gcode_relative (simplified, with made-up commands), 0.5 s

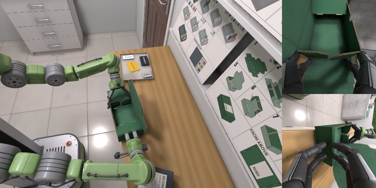R 627 -135 75, -4 79 -61, -8 61 79, 9, tips 18 -14 147, 18 10 146, -18 14 147, -18 -15 147. L 607 100 29, 7 -70 -71, -100 -10 0, 126, tips 19 77 146, 18 -76 145, -18 -56 146, -18 57 146. Base. Camera 585 -443 862, 15 57 -81, 98 -20 4

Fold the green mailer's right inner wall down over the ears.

T1 G91 G1 X0.0 Y-5.8 Z-0.9 A0.0 B0.0 C0.0 S31.5
T1 M100 (index) 0.0 4.3 0.8
T1 M100 (middle) 0.0 1.3 -0.6
T2 G91 G1 X0.0 Y0.0 Z0.0 A0.0 B0.0 C0.0 S121.4
T2 M100 (thumb) 0.4 -3.3 2.3
T2 M100 (index) 0.0 6.1 2.0
T2 M100 (middle) 0.0 1.0 2.8
T2 M100 (ring) 0.0 -3.8 2.8
